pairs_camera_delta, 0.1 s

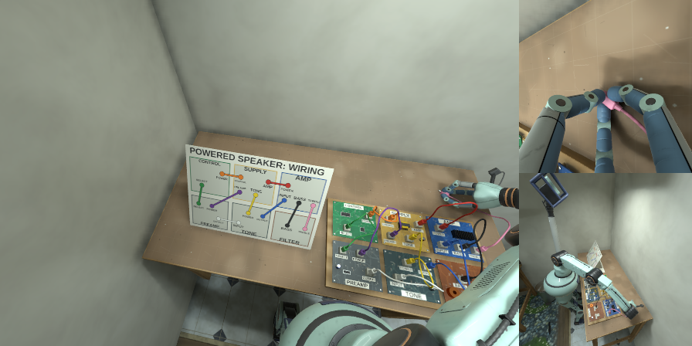R 706 74 828, -41 -1 91, 48 85 22, 8, tips 0 -9 146, 12 5 146, -13 5 146. Base. Camera 754, 0 -54 -84

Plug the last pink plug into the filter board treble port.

position x=-1 y=-1 z=-3 rotation rx=-0.1 ry=+0.0 rz=+0.0 grip=-8 thumb thumb_x=+0 thumb_y=+7 thumb_z=-4 index index_x=-14 index_y=-5 index_z=-7 middle middle_x=+14 middle_y=-5 middle_z=-7
